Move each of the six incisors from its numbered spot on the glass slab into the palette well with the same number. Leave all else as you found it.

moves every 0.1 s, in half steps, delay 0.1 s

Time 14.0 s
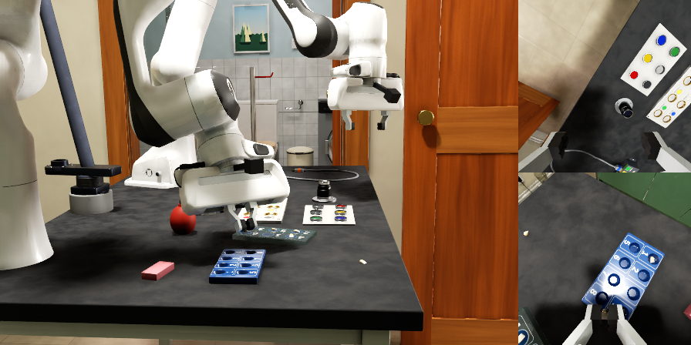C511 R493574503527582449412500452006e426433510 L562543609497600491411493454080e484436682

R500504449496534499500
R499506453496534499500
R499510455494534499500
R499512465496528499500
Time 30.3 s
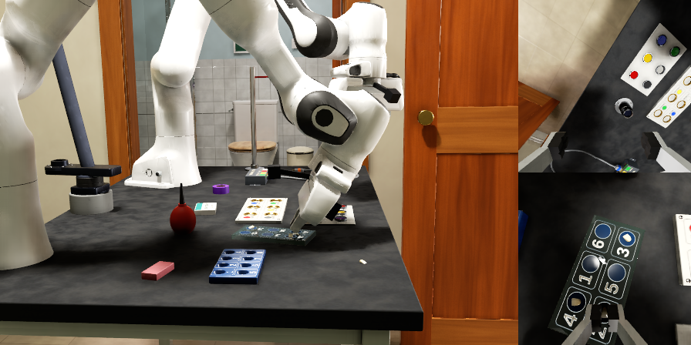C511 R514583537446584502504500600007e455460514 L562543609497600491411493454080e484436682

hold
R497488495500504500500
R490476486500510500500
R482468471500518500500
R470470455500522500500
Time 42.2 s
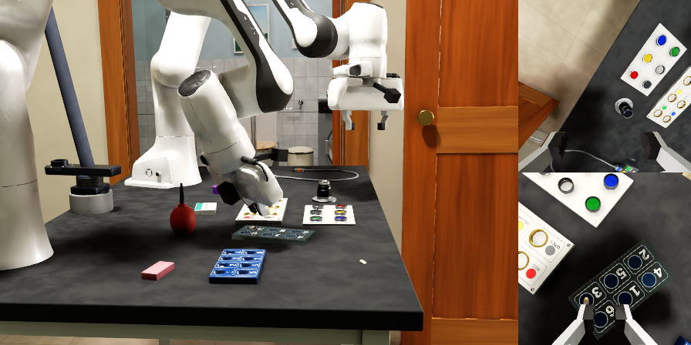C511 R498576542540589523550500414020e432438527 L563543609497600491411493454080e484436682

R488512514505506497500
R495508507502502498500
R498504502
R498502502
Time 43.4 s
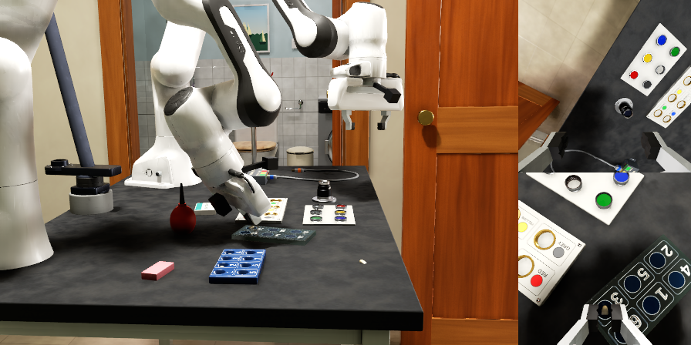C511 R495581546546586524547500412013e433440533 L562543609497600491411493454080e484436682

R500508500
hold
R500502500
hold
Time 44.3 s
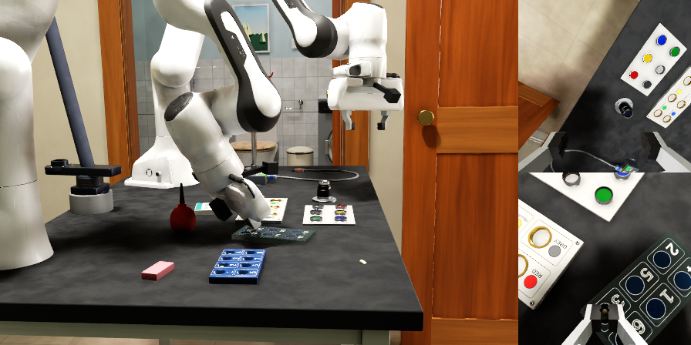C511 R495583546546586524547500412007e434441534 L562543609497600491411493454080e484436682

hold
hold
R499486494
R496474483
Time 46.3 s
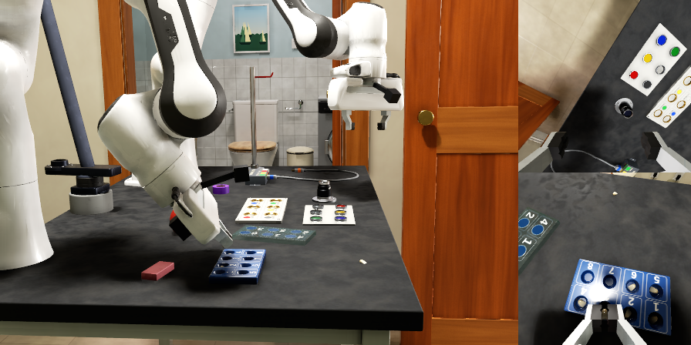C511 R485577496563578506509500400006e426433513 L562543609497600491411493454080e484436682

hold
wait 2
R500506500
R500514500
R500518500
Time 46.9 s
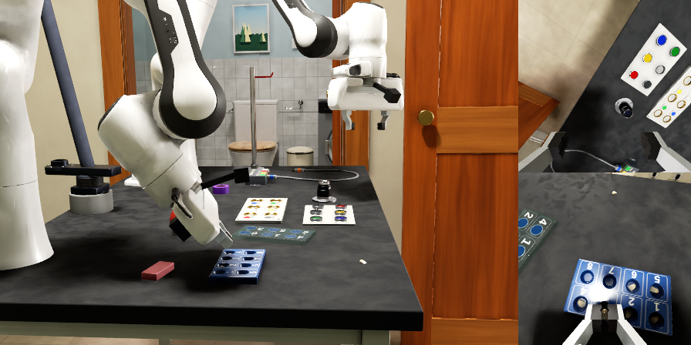C511 R485577496563578506509500400006e427433513 L562543609497600491411493454080e484436682

R500518500
R500514500
R500508500
hold
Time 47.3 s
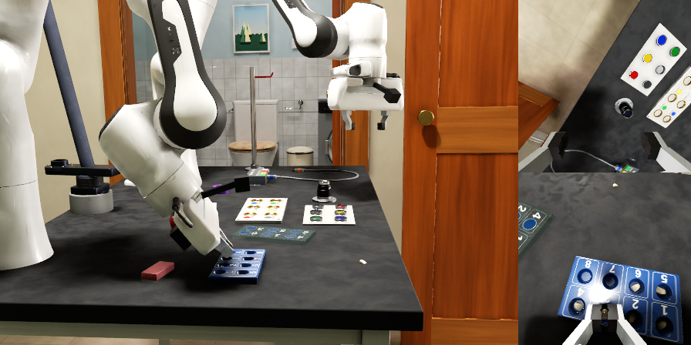C511 R485582496563578506509500400006e431435514 L562543609497600491411493454080e484436682

R498500500498500500514
hold
R500500500
hold
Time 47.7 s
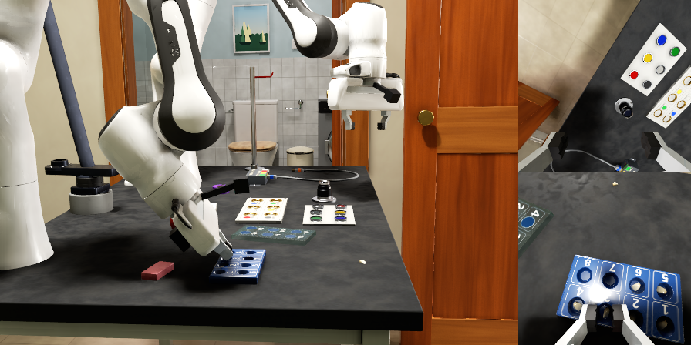C511 R485582496563578505509499400020e431436514 L563543609497600491411493454080e484436682

hold
hold
R500488500
R498472502500500500540
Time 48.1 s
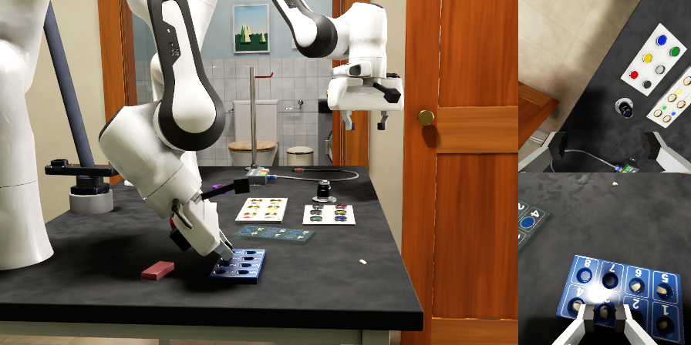C511 R485582496563578505509499400020e431436514 L562543609497600491411493454080e484436682

R492454501502500500540
R486442502502500500540
R481434503500500500540
R475432504500500500532
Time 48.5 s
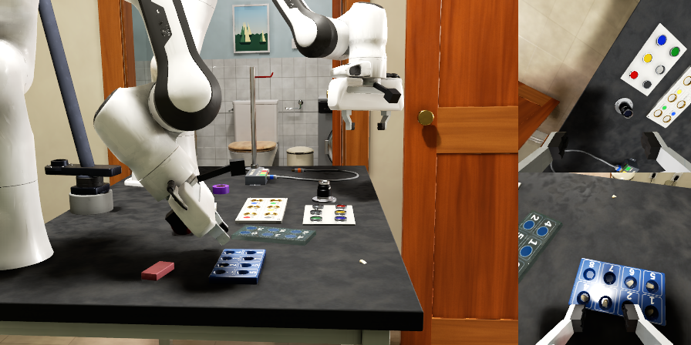C511 R483573496563578505508500400048e421430512 L563543609497600490411493454080e484436682

R477438505500500500500
R483448504
R490464502
R494476501
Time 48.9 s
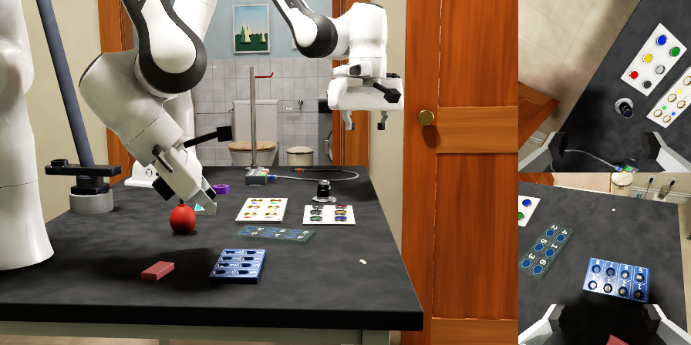C511 R478559497563577505508500400080e403424509 L563543609497600490411493454080e484436682

R498488500
hold
hold
hold
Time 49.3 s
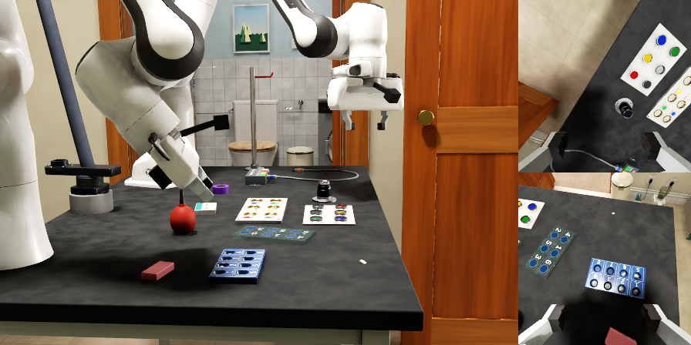C511 R478556497563578505509500400080e398423508 L562543609497600491411493454080e484436682

hold
hold
hold
hold
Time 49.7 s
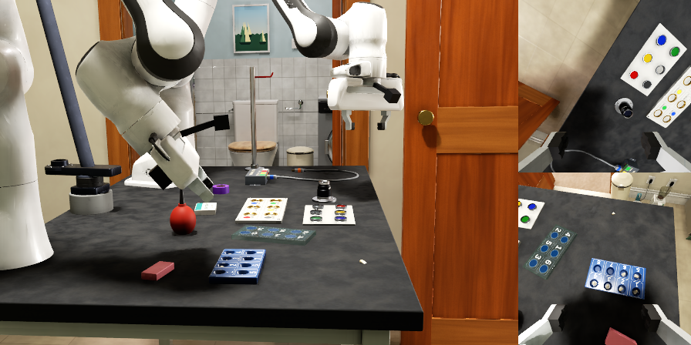C511 R478556497563578505509500400080e398423508 L562543609497600491411493454080e484436682

hold
hold
hold
hold
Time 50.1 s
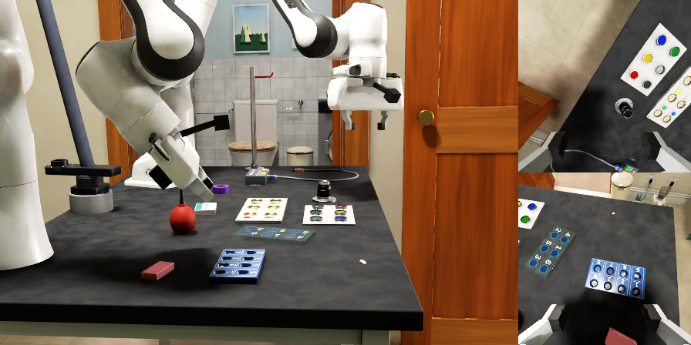C511 R478556497563578505509500400080e398423508 L562543609497600491411493454080e484436682

done
